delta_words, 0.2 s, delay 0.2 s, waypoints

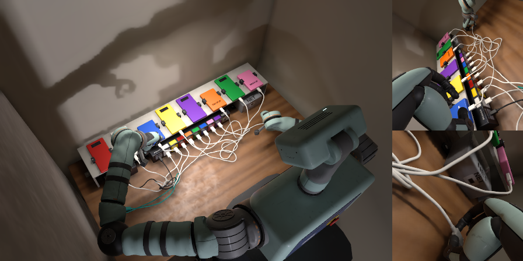R 365 1256 852, 29 96 5, -20 0 98, 2, tips 15 28 90, 15 49 91, 6 37 54. L -133 1031 585, -6 100 6, -66 0 -76, 9, tips 15 -24 90, 14 -55 92, 5 -36 62. Base. Camera 2074, 2 84 54, 100 -2 0

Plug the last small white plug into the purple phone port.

R left 10 up 10 near 10 ccw 6 close 1t500506498i501494497m500501499 L right 0 tipaway 0 open 1t500500500i500500500m500500500 B500500500
